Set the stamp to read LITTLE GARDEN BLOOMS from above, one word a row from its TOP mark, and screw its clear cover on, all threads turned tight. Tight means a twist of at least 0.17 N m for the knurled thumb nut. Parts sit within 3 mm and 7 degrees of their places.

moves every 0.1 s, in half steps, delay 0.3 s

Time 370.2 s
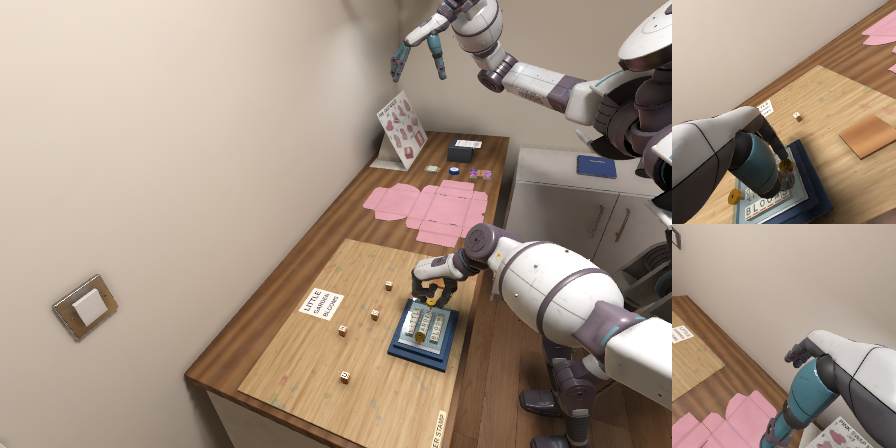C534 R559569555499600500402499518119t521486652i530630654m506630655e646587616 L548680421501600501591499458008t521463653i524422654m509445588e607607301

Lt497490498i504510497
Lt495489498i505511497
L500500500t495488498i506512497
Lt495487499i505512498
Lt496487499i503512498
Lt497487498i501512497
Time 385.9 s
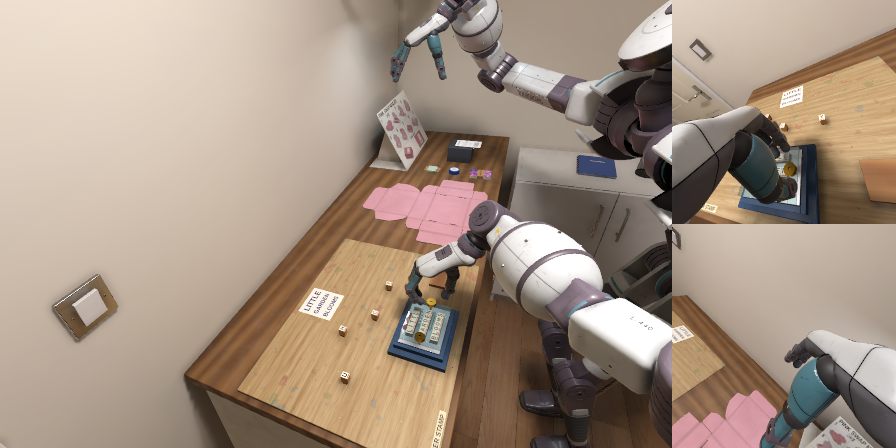C534 R559569555499600500402499518119t521486652i530630654m506630655e646587616 L548676421501600501600499504040t521472653i533412655m509412654e597609309

Lt500495499i500503499m500502499
L500502500t500498500i500502500m500501500
L500502500t500499500i500501500m501500500
L500502500t500498500i500502500m500501500
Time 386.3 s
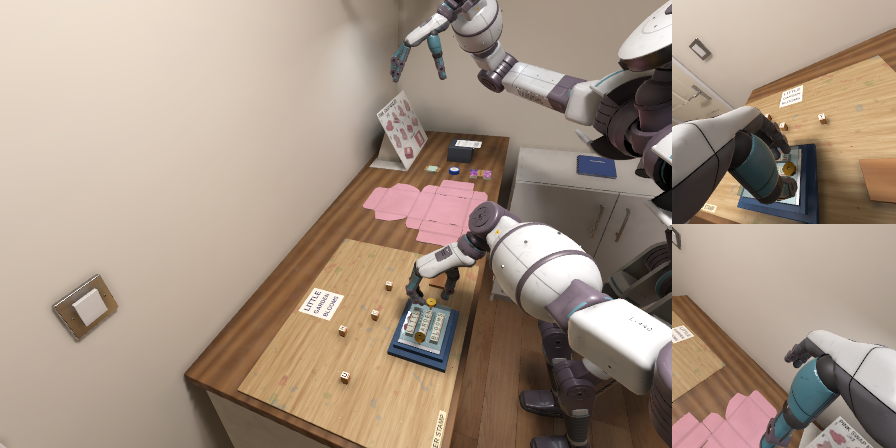C534 R559569555499600500402499518119t521486652i530630654m506630655e646587616 L548676421501600501600499504041t521473653i533413655m509412654e597609309

L500502500t500499500i501500500m500501500
L500504500i500501500
L500504500t500496500i500502500m500502500
L500510500t500499500i499500500m500500501
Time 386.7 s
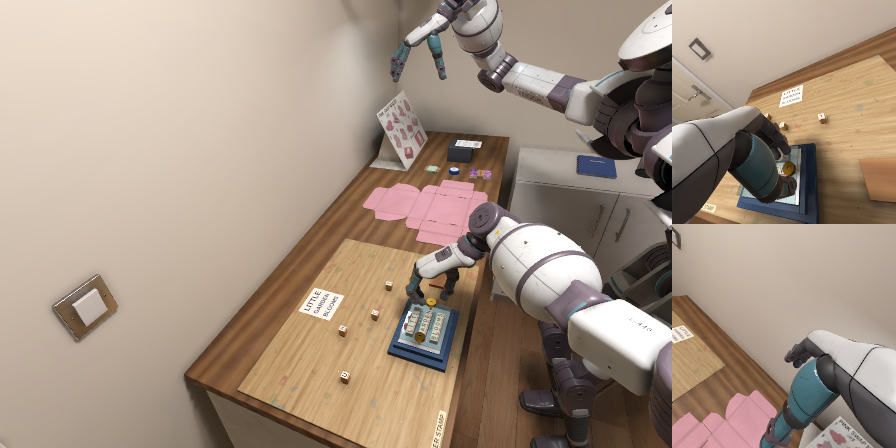C534 R559569555499600500402499518119t521486652i530630654m506630655e646587616 L548677421501600501600499504036t521471653i534415655m509413654e597609309

L500514500i500499500m500501500
L500516500
L500514500
L500508500
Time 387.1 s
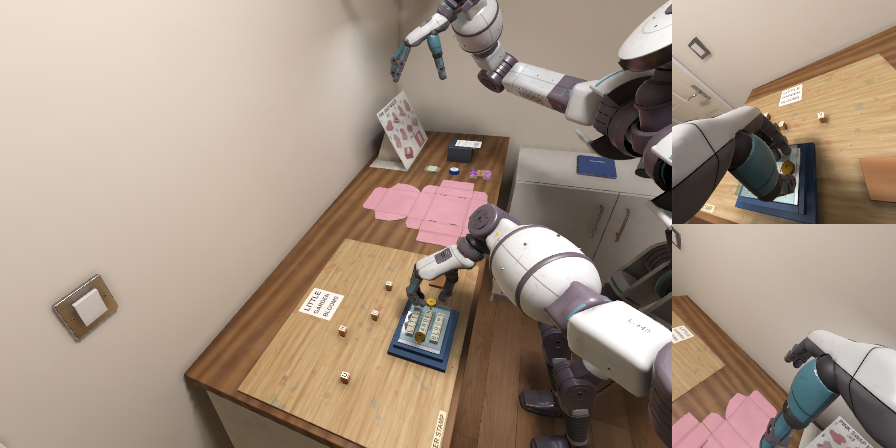C534 R559569555499600500402499518119t521486652i530630654m506630655e646587616 L548679421501600501600499504034t521469653i533415655m509414655e597610309

hold
L500502500
hold
Lt500499500i500501500m500501500
L496502500t500496500i500505500m500505500
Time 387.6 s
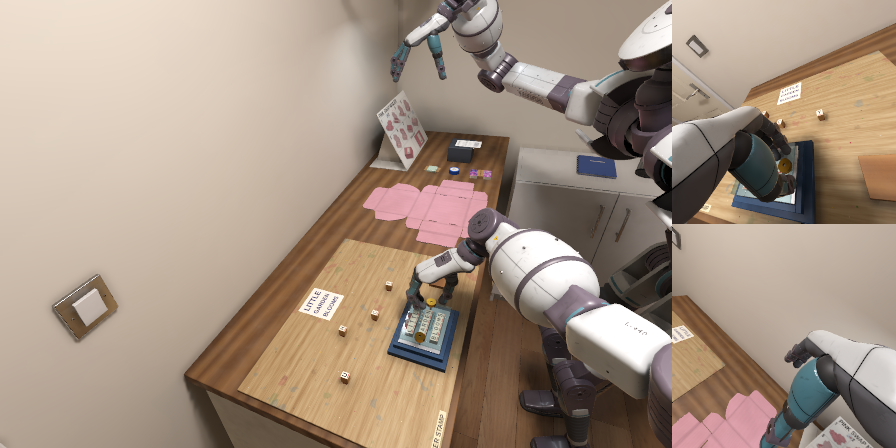C534 R559569555499600500402499518119t521486652i530630654m506630655e646587616 L548681421501600501600499504035t521469653i534415655m509414654e597611309

L492502499
Lt500496500i500505500m500505500
Lt500496500i500505500m500505500
Lt500501500i500505500m500505500
Li500505500m500505500
Li500505500m500505500
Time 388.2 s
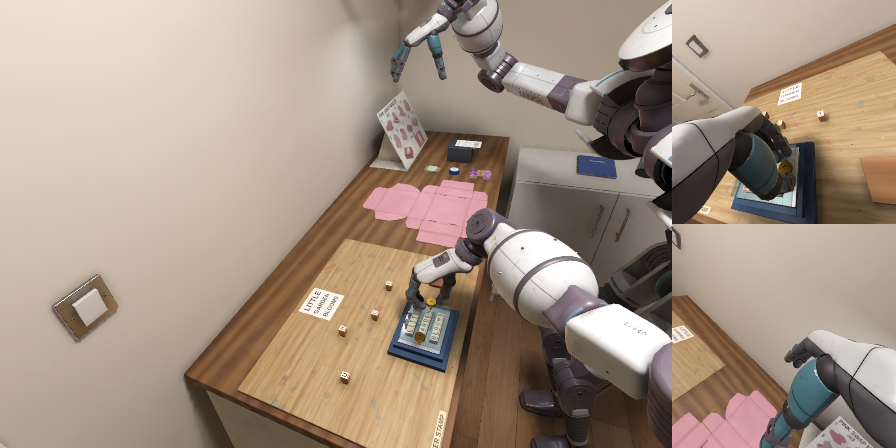C534 R559569555499600500402499518119t521486652i530630654m506630655e646587616 L547681421501600501600499504026t522466653i534419655m509420654e597611309

Li500505500m500505500
Li500506500m500505500
Li500506500m500505500
Li500506500m500500499
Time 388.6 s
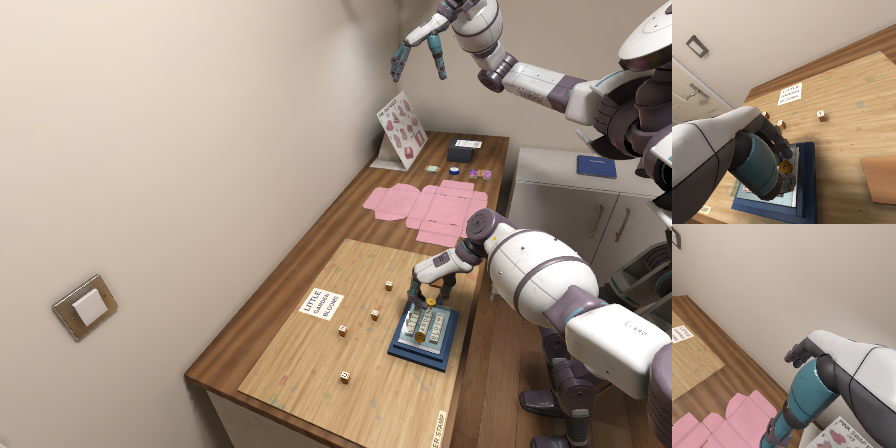C534 R559569555499600500402499518119t521486652i530630654m506630655e646587616 L547681421501600501600499504021t521467653i534425655m509426654e597611309

Li500507499m500499499
L502504501500500500500t500493499i499504499m500503499
Lt501483496i498507496m499509497
Lt502474493i497511495m499513495
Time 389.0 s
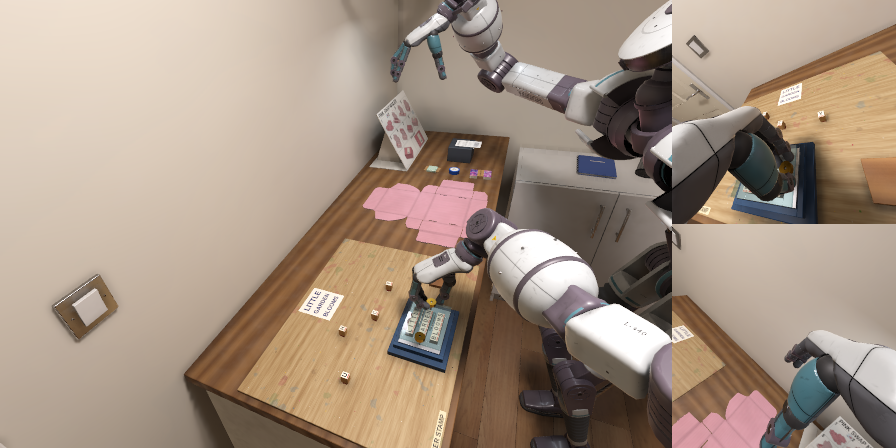C534 R559569555499600500402499518119t521486652i530630654m506630655e646587616 L547680421501600501600499504018t521468653i534430655m509429654e597611309

Lt503473491i497512494m499513494
Lt503473491i497513495m499513494
hold
L500502500500502500500
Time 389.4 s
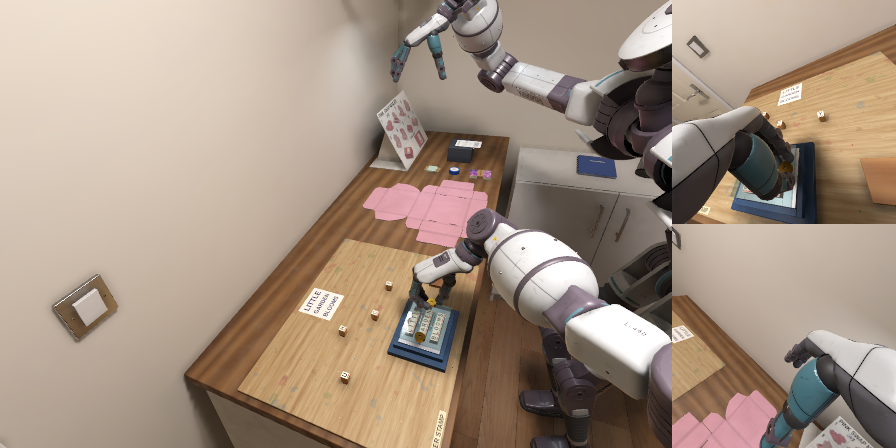C534 R559569555499600500402499518119t521486652i530630654m506630655e646587616 L547681421501600501600499504013t521464653i534432654m509430654e597611309

L500502500500512500500t503474492
L500502500498522499500
L500502500498526499500
L500504500501528498500
L500504500503528499500
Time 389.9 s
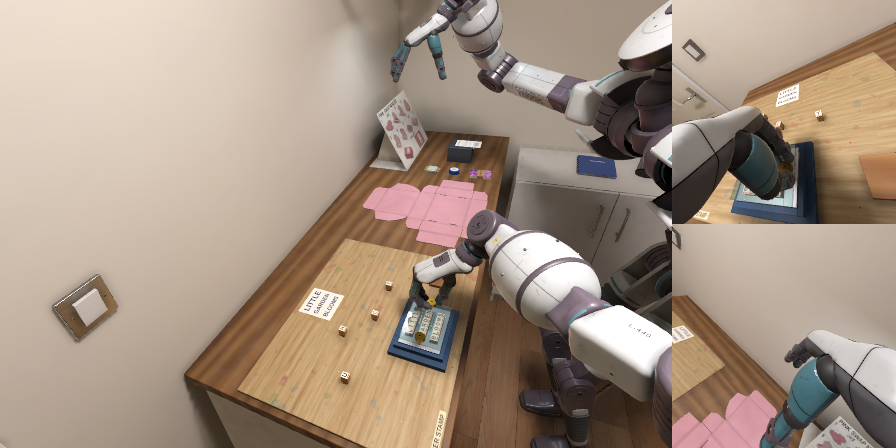C534 R559569555499600500402499518119t521486652i530630654m506630655e646587616 L547681421501600500600500495012t522464653i534432654m509431654e599610308

L501502503500528500500
L501502503500528500500t497473491m499510495
L501502503501528498500
L501502503501528498500
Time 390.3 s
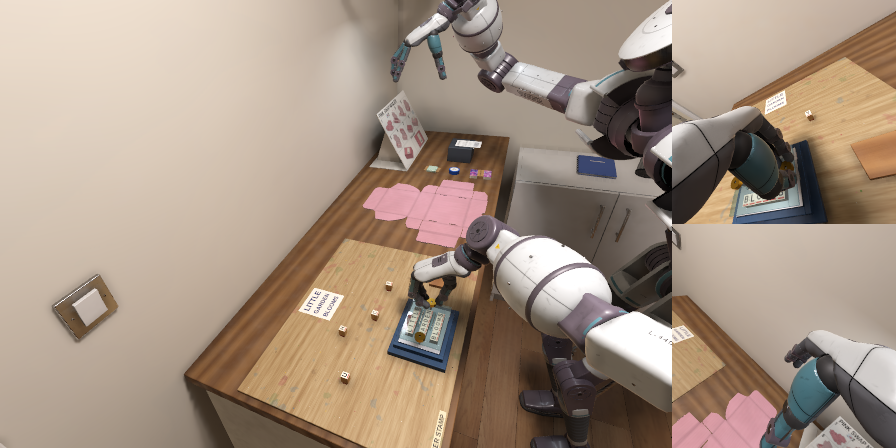C534 R559569555499600500402499518119t521486652i530630654m506630655e646587616 L547681421501600500597499476012t526464653i534431655m509433653e603609304

L502504501500526500500
L502504501500520500500
L501502503500514500500t495473491m499509496
L501502503500512500500
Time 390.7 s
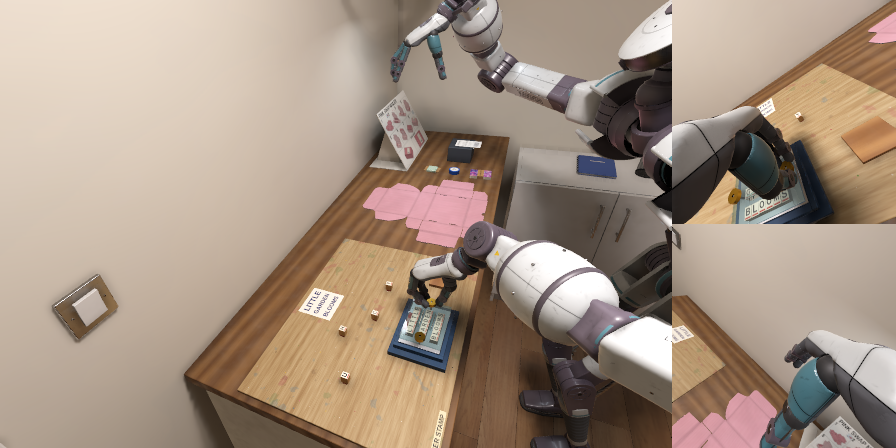C534 R559569555499600500402499518119t521486652i530630654m506630655e646587616 L547680421501600500591500457012t525464653i533431655m509433653e607607302

L502504501501510498500
L500504500501510498500
L500502500500510500500t494474491
L500504500500510500500
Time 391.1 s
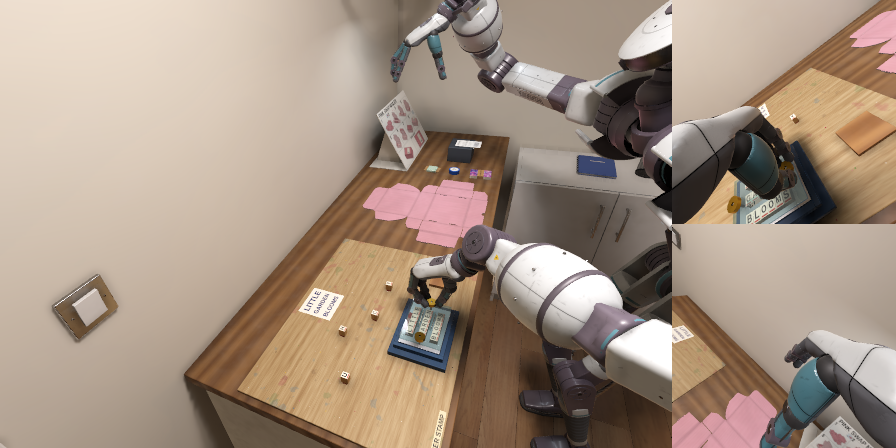C534 R559569555499600500402499518119t521486652i530630654m506630655e646587616 L547680421501600501587500450012t525464653i533431655m508433654e608607301

L500504500500510500500
L500502500500510500500
L500504500500510500500
L500504500501510498500t493474491
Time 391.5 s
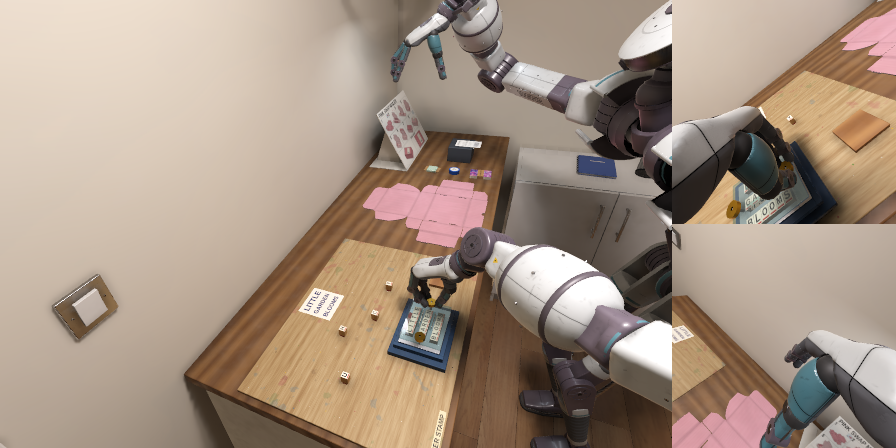C534 R559569555499600500402499518119t521486652i530630654m506630655e646587616 L547680421500600501583500445012t524464653i533431655m508433654e609606300

L500502500499512497500
L500504500498518499500
L499504502500524500500
L500504500500528500500
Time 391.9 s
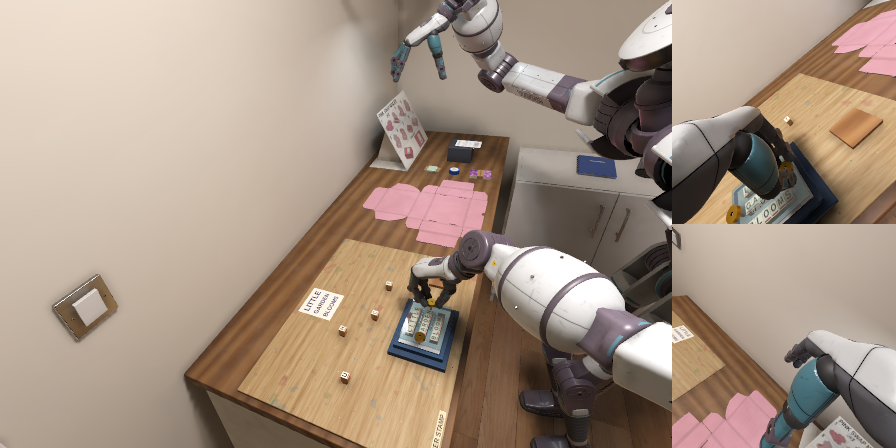C534 R559569555499600500402499518119t521486652i530630654m506630655e646587616 L547680421501600501579500439012t524464653i533431655m508433654e609606300

L500502500500528500500
L500502500500528500500t492474491
L500502500500528500500
L500502500500528500500
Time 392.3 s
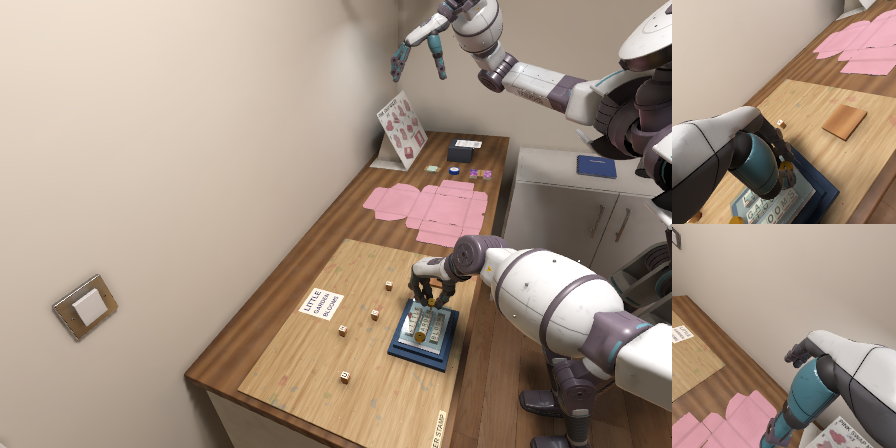C534 R559569555499600500402499518119t521486652i530630654m506630655e646587616 L547680421500600501567500426012t523464653i534431655m508432654e610605299

L500502500501528498500
L498504499501522498500
L497504501500514500500
L497502501500510500500t491474491
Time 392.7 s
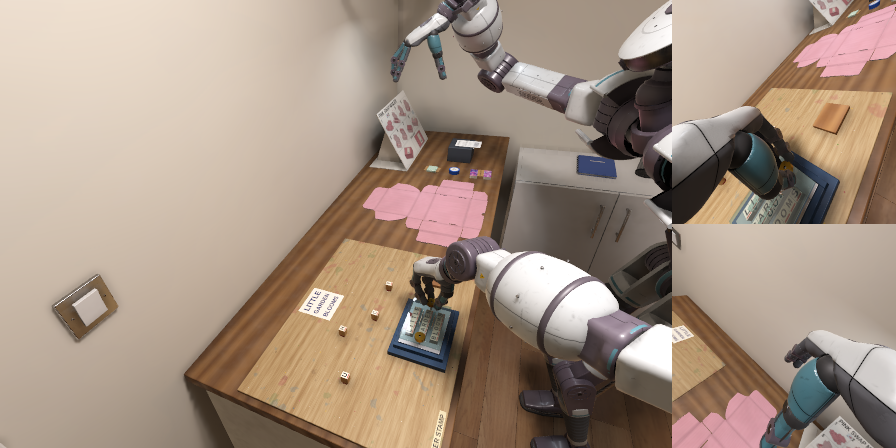C534 R559569555499600500402499518119t521486652i530630654m506630655e646587616 L547680421501600501551500414012t523464653i534431655m508432654e610604299

L498502499500510500500
L498504499500512500500
L498502499500512500500
L500502500500518500500
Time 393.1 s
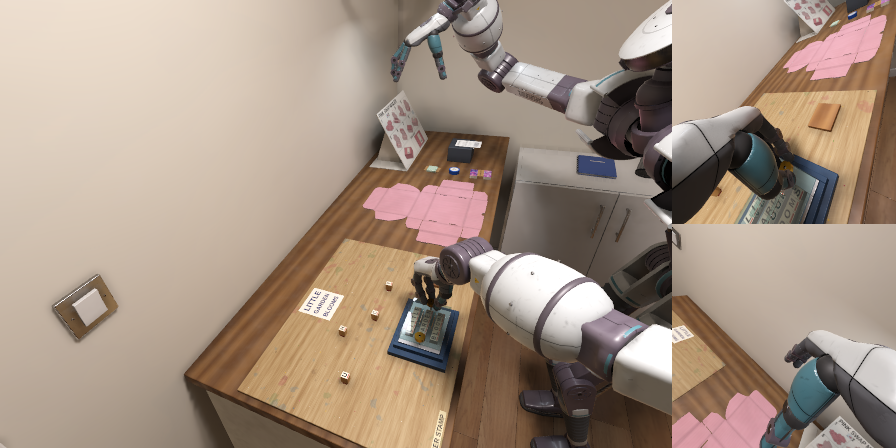C534 R559569555499600500402499518119t521486652i530630654m506630655e646587616 L547680421501600501544500410012t522464653i534431655m508432654e609604300

L499502502500524500500
L497502501500520500500
L498504499500514500500
L498502499500512500500
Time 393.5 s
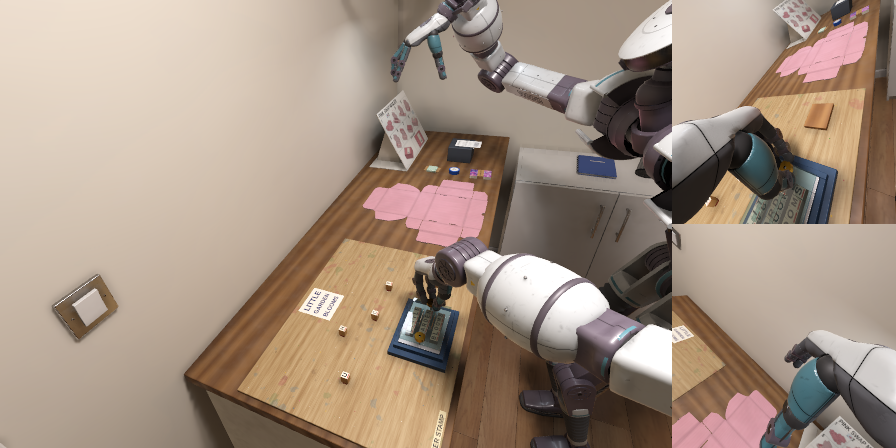C534 R559569555499600500402499518119t521486652i530630654m506630655e646587616 L547680421501600501534501406012t522464653i534431655m508432654e608605300

L497502501500512500500
L497502501500512500500
L498502499500510500500t491474491i497514494m501509496
hold
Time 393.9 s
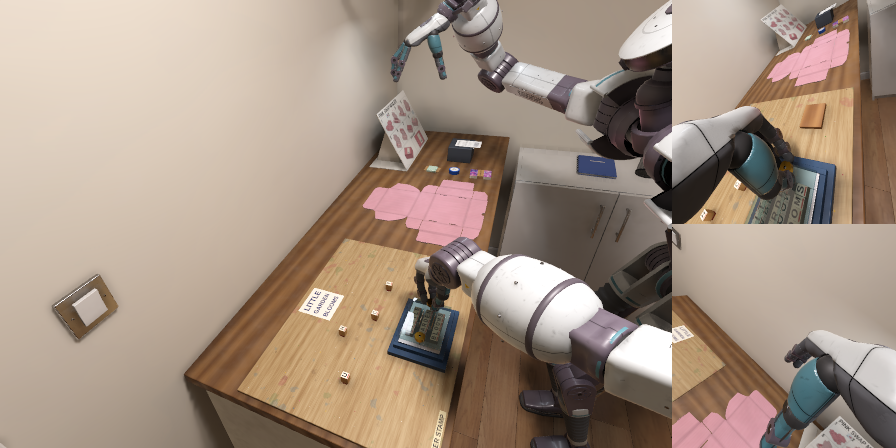C534 R559569555499600500402499518119t521486652i530630654m506630655e646587616 L547680422500600501526501403012t522464653i534431655m508432654e607605301

L497502501500504500500
hold
hold
L500502500500500500500t495487496i499507497m500504498
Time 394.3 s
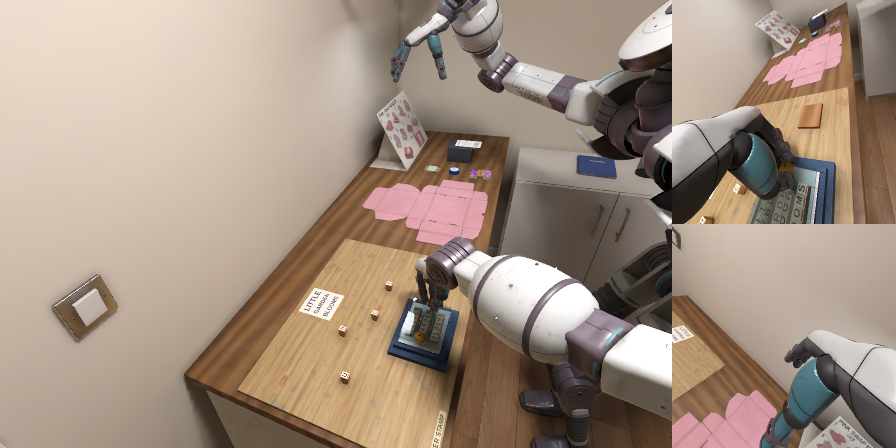C534 R559569555499600500402499518119t521486652i530630654m506630655e646587616 L547680422501600501522501403013t521465653i533431655m509432654e607605301

L500502500500502500500t501500500i500501500m500501500
Lt500501500i500499500m500499500
Lt500501500
Li499499500m500499500
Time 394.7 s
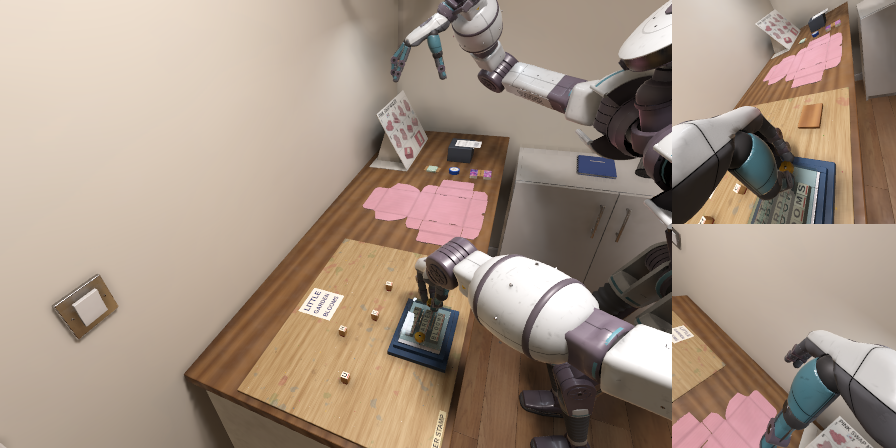C534 R559569555499600500402499518119t521486652i530630654m506630655e646587616 L547680421500600501522501403014t521465653i534431655m509431655e607605301

Lt499501500m500498500
Lt499505500i499495500m500494500
Lt499508500i500488500m500487500
Lt499511500i500483499m500481499
Lt499511500i500488500m500487500
Lt500509500m500494500
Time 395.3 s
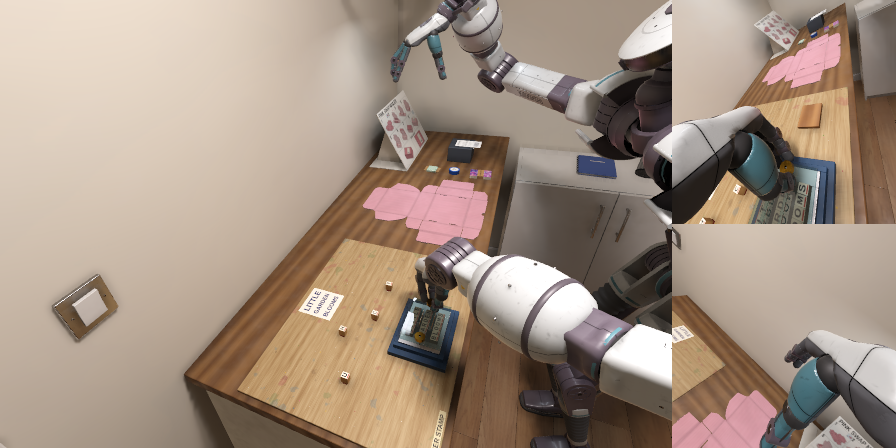C534 R559569555499600500402499518119t521486652i530630654m506630655e646587616 L547680421501600501521501402021t522468653i533427655m509427654e607605301

Lt500508500
Li500501500
Lt499507500m500501500
L499492497
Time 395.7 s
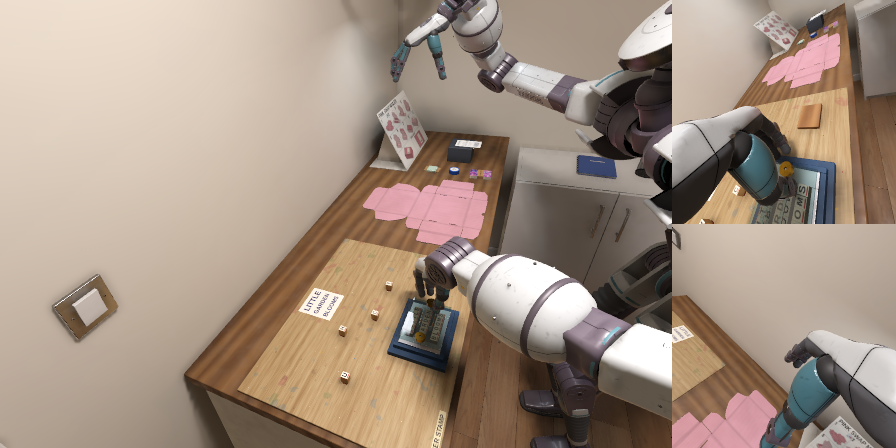C534 R559569555499600500402499518119t521486652i530630654m506630655e646587616 L547680422501600501521501402042t522475653i533412655m509412654e606605301

L499476497500498500500t497506501
L499470497500482500500
L499480497500458500500t497502501
L501490498499442502500t500495500
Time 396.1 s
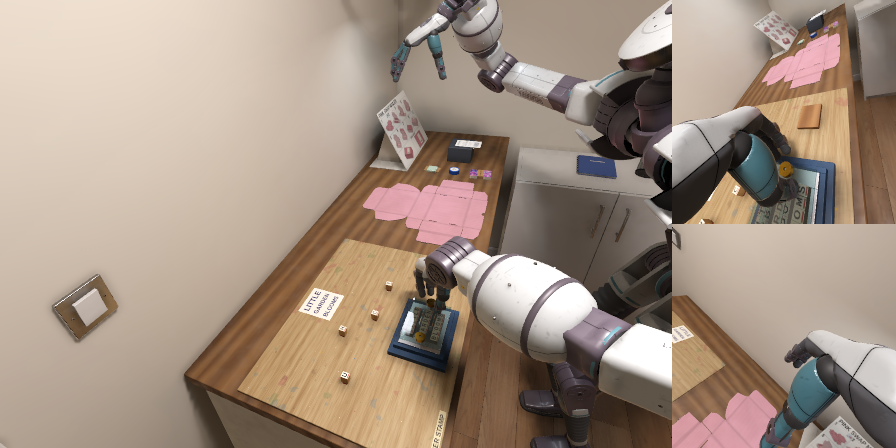C534 R559569555499600500402499518119t521486652i530630654m506630655e646587616 L547679422501600501522501402045t523478653i533413655m509413654e607605301

L501494498499436502500t501493500e519520491
L500496500499434502500t501492500
L501500498500432500500t501494500e501528503
L500498500501428503500t500496500
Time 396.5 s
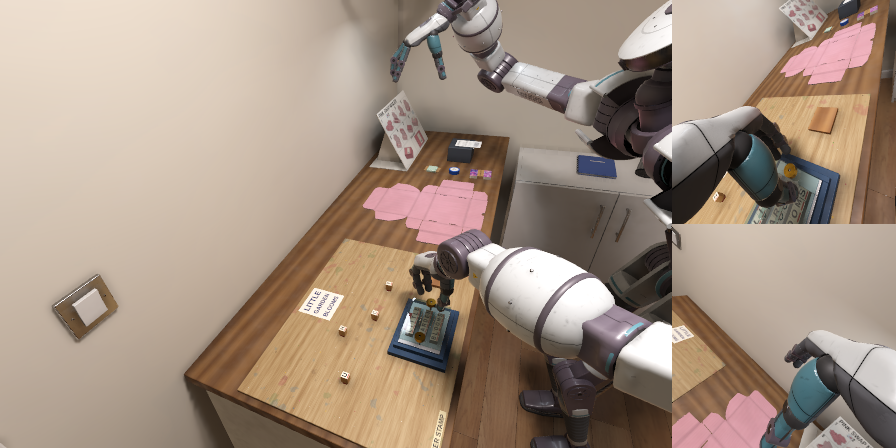C534 R559569555499600500402499518119t521486652i530630654m506630655e646587616 L547675421501600500552500414046t520479654i533413655m509413654e611605299

L500500500499424502500t500497500
L500498500499422502500
L500500500499426502500e448526542
L502504501497442501500
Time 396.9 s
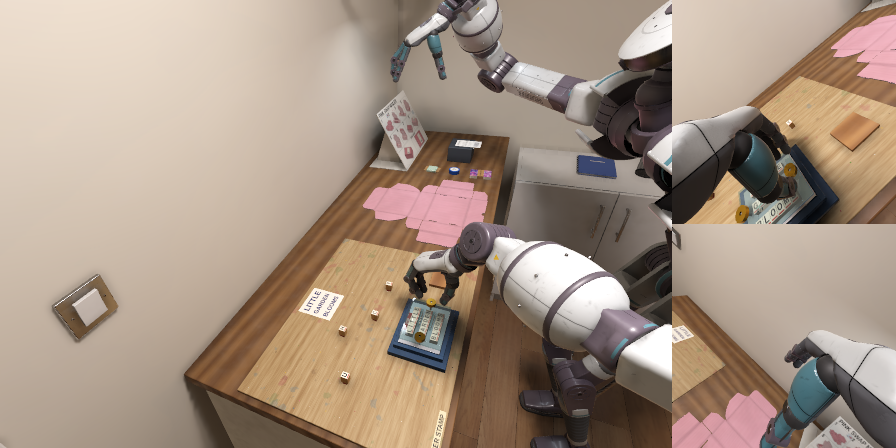C534 R559569555499600500402499518119t521486652i530630654m506630655e646587616 L548675421501600501588499452039t521472654i533413655m509413654e608611301

L500506500497464501500
L502506501498484499500
hold
hold
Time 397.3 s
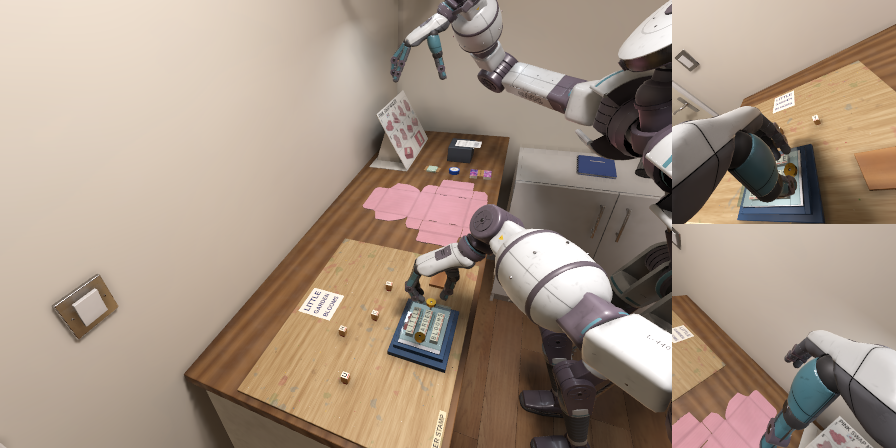C534 R559569555499600500402499518119t521486652i530630654m506630655e646587616 L548676421501600501600499498037t521471654i533413655m509413654e600616308

hold
L498514499500498500500t500499500i500501500
L498526499m500501501
L500526500
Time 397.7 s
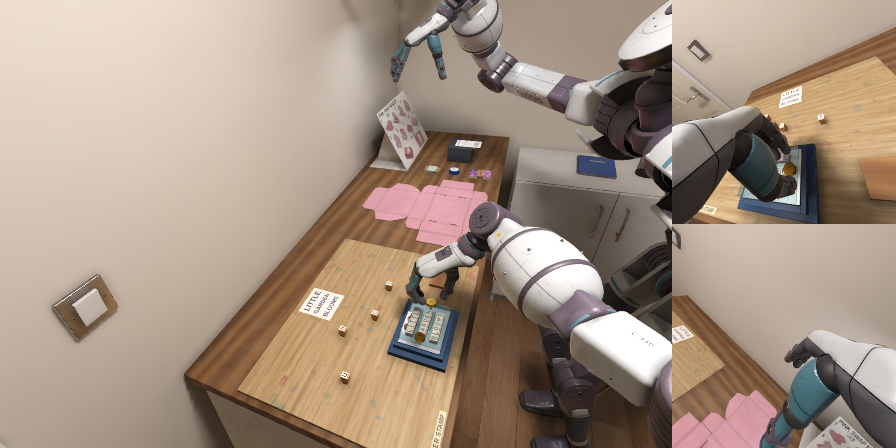C534 R559569555499600500402499518119t521486652i530630654m506630655e646587616 L548676421501600501600499502037t521471654i533413655m509413654e599616308

L500518500m500501500
hold
Li501500500
L501504498
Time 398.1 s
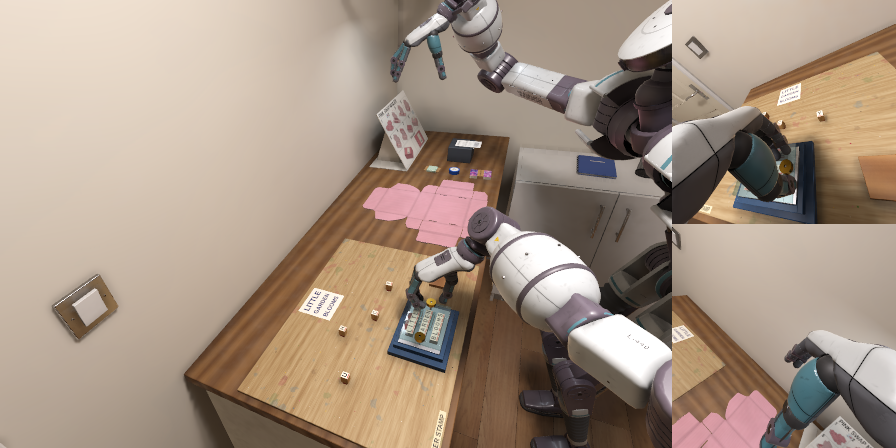C534 R559569555499600500402499518119t521486652i530630654m506630655e646587616 L548680421501600501600499503036t521470654i533414655m509414655e599618309

L501504498498500499500
L500504500t500499500
hold
Lt500497500i500502500m500502500
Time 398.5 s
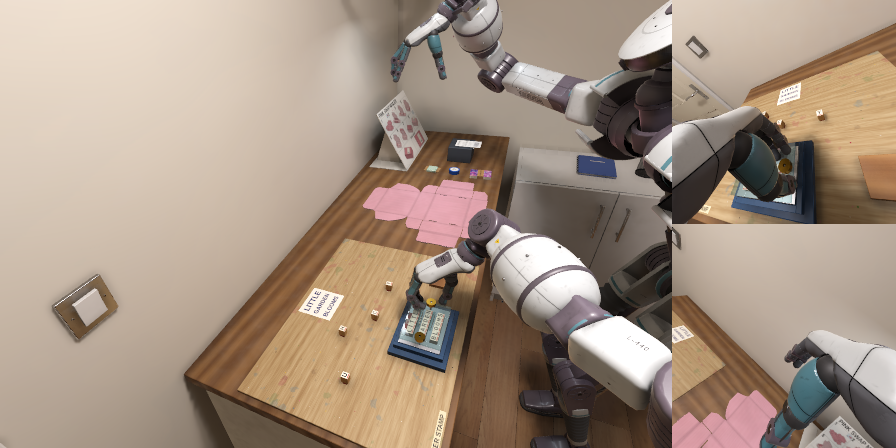C534 R559569555499600500402499518119t521486652i530630654m506630655e646587616 L548681420501600501600499503036t521470654i534414655m509414654e600619309

L496504498t500494500i500505500m500505500
L494502500t500494500
Lt500494500i500506500m500505500
L498504499500500500500t500494500i500506500m500505500
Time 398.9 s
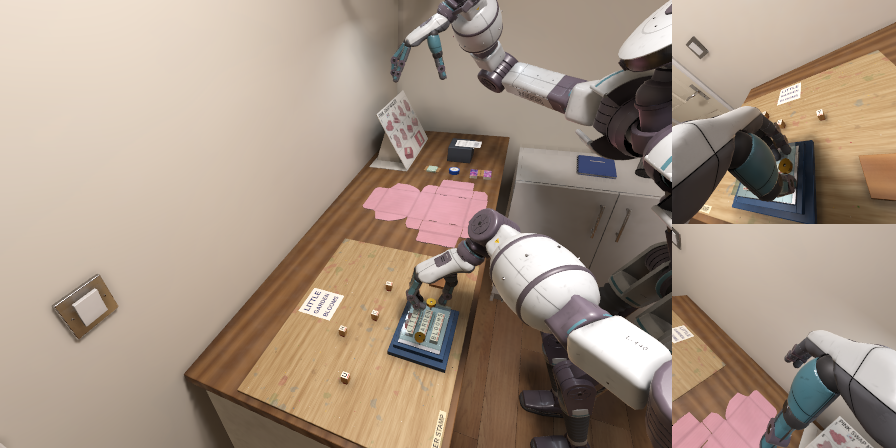C534 R559569555499600500402499518119t521486652i530630654m506630655e646587616 L548681420501600500600499503032t521468654i534416655m509416654e599619309

L498504499t500493499i500506500m500505500
L498502499t500498499i500506500m500505500
Li500506500m500505500
Li500506500m500505500
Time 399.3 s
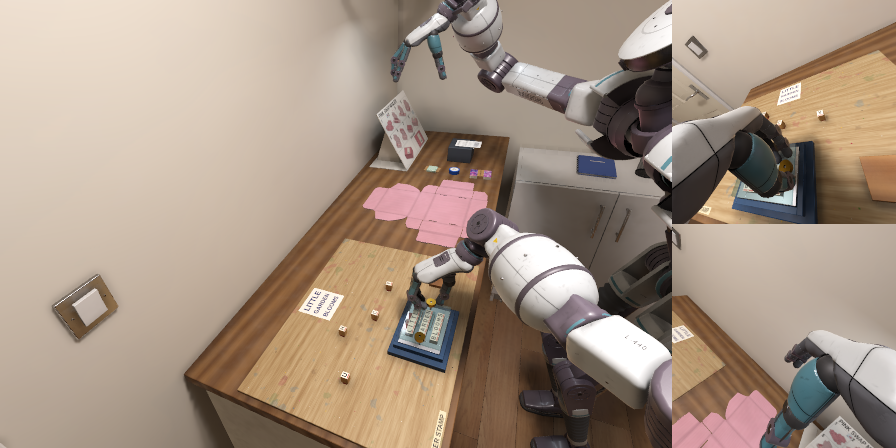C534 R559569555499600500402499518119t521486652i530630654m506630655e646587616 L547680421501600500600499503021t521465654i534423655m509423654e599619309

Li500506500m500505500
Li499502500m500501500
L503504499t501487497i498505498m500504498
Lt502477494i498509496m499508496
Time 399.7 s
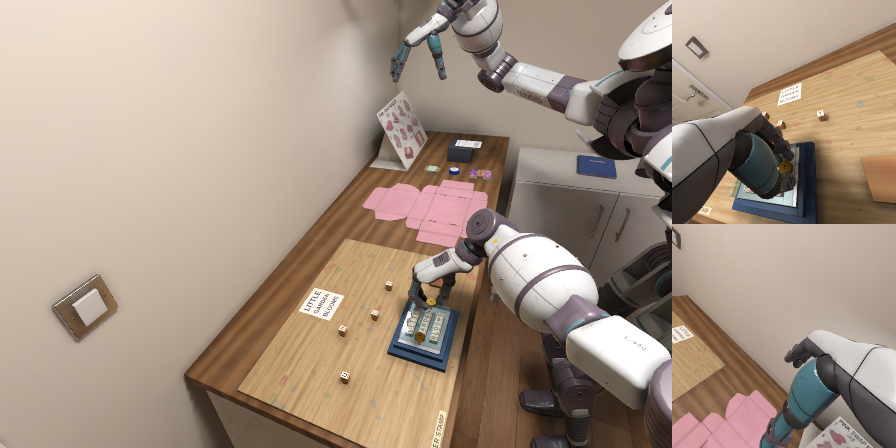C534 R559569555499600500402499518119t521486652i530630654m506630655e646587616 L547680420501600500600499503018t521466654i534429655m509428655e599619309

Lt503470490i497514494m499512493
Lm499512494
Lt503471490m499513494
Li497514495
hold
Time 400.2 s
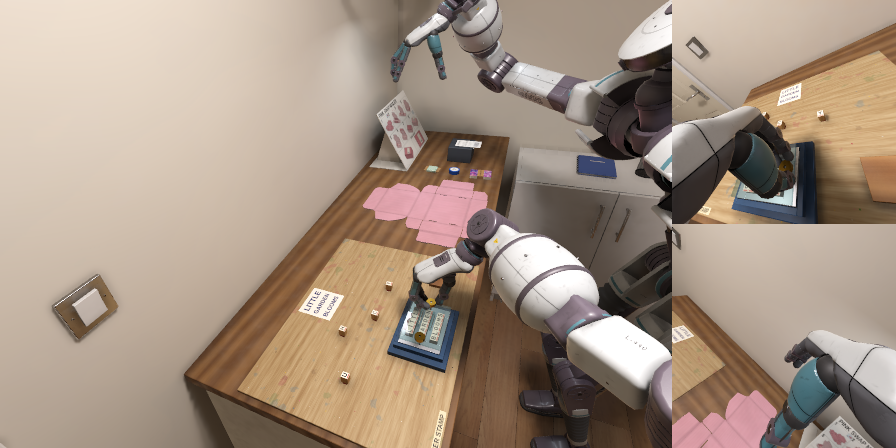C534 R559569555499600500402499518119t521486652i530630654m506630655e646587616 L547681421500600500600500503014t522463653i533429655m509428654e599619309

hold
L501502498500506500500
L500502500501516498500
L500504500501522498500
L500504500501526498500
L500502500501528498500
L500504500500528500500
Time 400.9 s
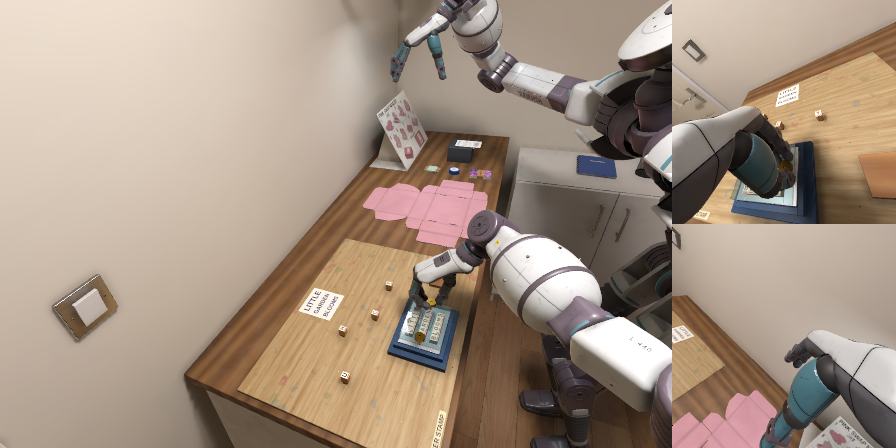C534 R559569555499600500402499518119t521486652i530630654m506630655e646587616 L547681421501600501600499496014t522463653i533429655m509429654e602618307

L502504501500526500500t500471490i498516494m499510495
L502504501501526498500
L499502502501528498500
L499502502501528498500
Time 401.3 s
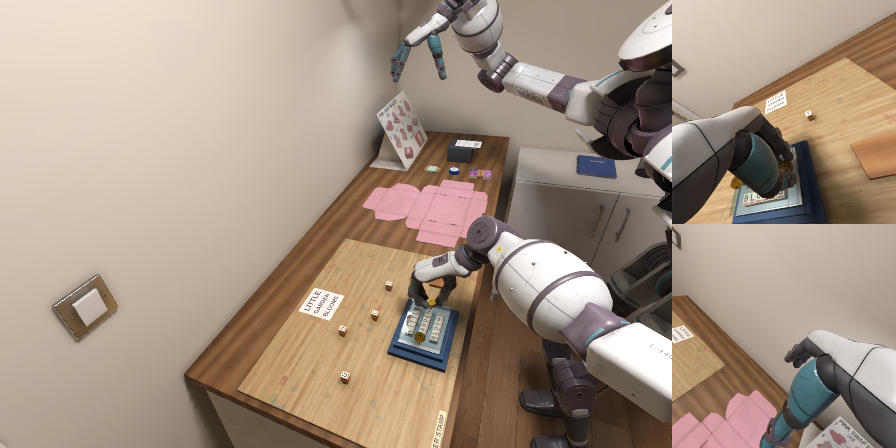C534 R559569555499600500402499518119t521486652i530630654m506630655e646587616 L547680421500600501597500476014t524463653i533428655m509431654e606615303

L499502502500528500500t498473491
L501504503500528500500
L501502503499528497500
L501502503499528497500t495473490m500507496
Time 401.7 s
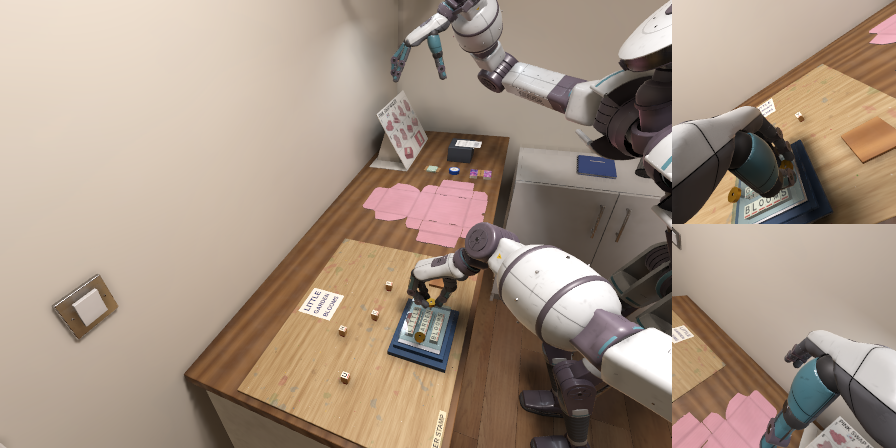C534 R559569554499600500402499518119t521486652i530630654m506630655e646587616 L547680421501600501591500457011t525462653i534430655m508431653e609613301

L499502502500524500500
L501504503500516500500
L501502503500512500500t492473490m500506497
L501502503501512498500
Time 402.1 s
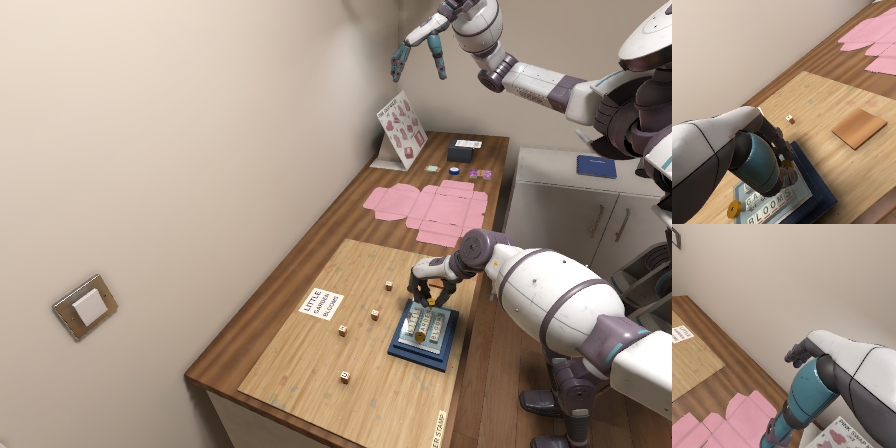C534 R559569555499600500402499518119t521486652i530630654m506630655e646587616 L547680421501600501581500441010t527462653i534429655m508433653e611612299

L501504503501512498500
L501504503498510499500t491474491m501505498
L501502503498510499500
L501502503500512500500t490474491
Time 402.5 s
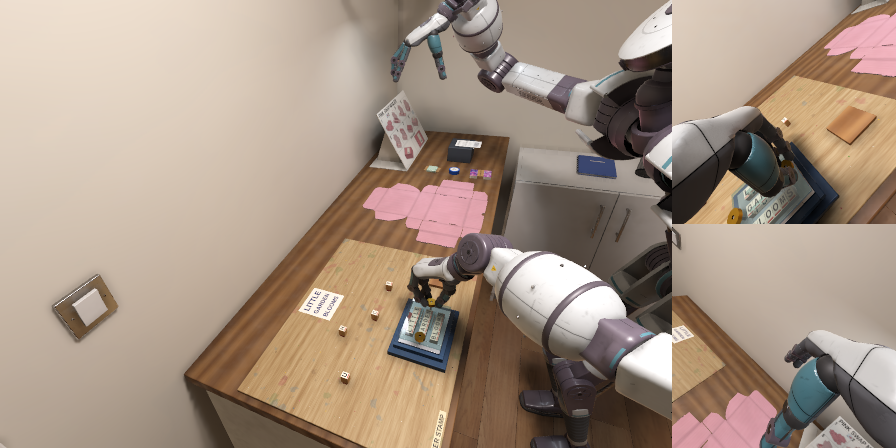C534 R559569555499600500402499518119t521486652i530630654m506630655e646587616 L547680421501600501576500434010t527461653i535429655m508433653e612611299

L501502503500512500500
L501502503500510500500t489474490
L501502503500510500500
L501502503500512500500
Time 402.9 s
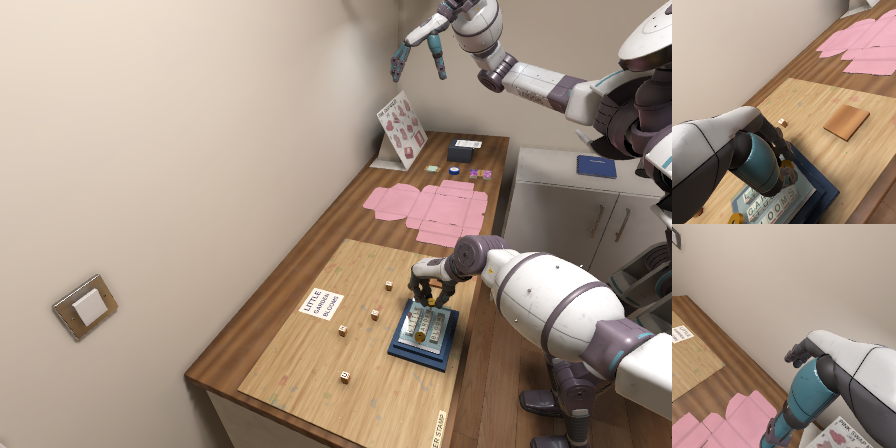C534 R559569555499600500402499518119t521486652i530630654m506630655e646587616 L547680421501600501571500430011t527462653i535429655m508432653e612611299

L501502503500516500500
L501502503500522500500
L501502503500522500500t489474490
L501502503500518500500
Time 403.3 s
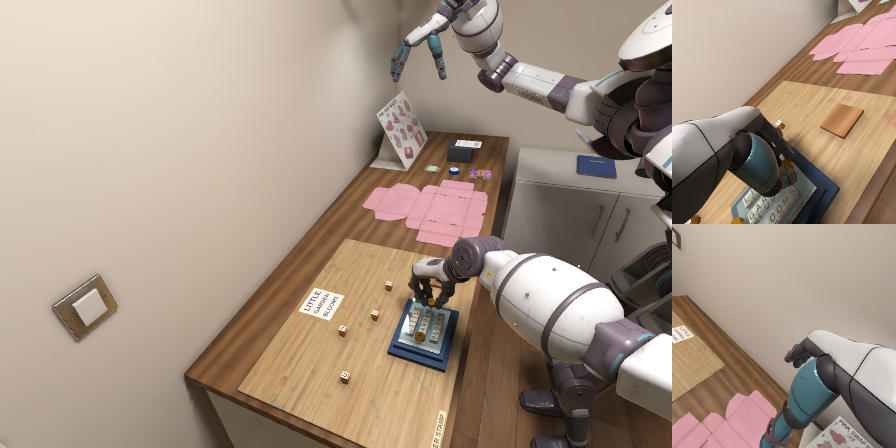C534 R559569555499600500402499518119t521486652i530630654m506630655e646587616 L547680421501600501566500425011t526462653i535429655m509432653e612610299

L501502503501514498500
L500500500500498500500
hold
hold
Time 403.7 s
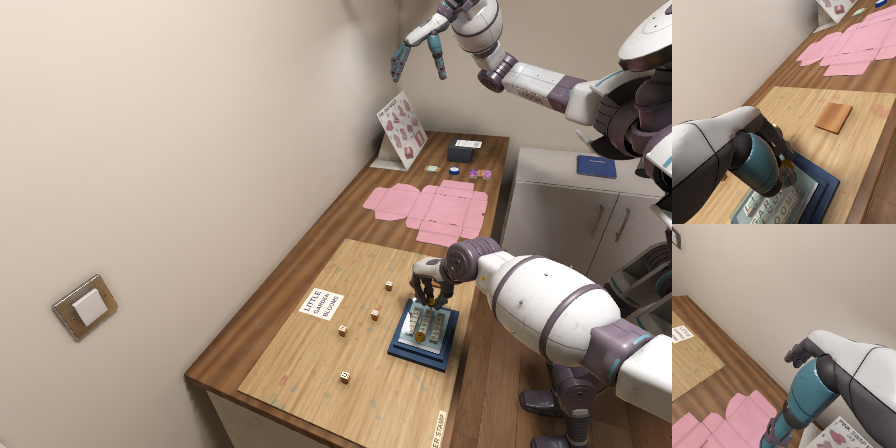C534 R559569555499600500402499518119t521486652i530630654m506630655e646587616 L547680421501600501556500417011t525462653i535429655m509432653e612610299

hold
hold
Lt493478493i497514495m500505498
Lt496490497i498506498m500502499
